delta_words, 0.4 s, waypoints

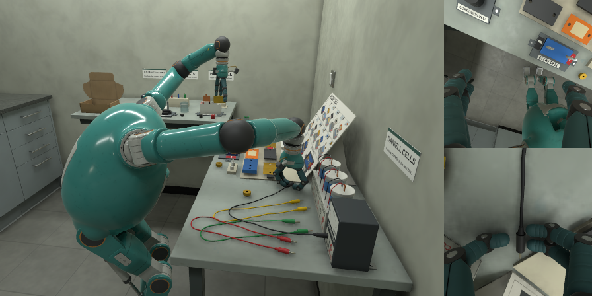R 253 536 968, 4 100 4, -71 0 71, 20, tips 0 -19 129, 12 18 129, -12 19 130. L 0 293 1433, -1 100 0, 22 0 -98, 126, tips 0 75 145, 12 -74 147, -12 -74 147. Base. Camera 535, 0 37 93, 100 0 0

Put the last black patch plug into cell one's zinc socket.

R down 4 near 1 close 6t500503501i500497502m500495500 L right 1 tipaway 0 B500500500
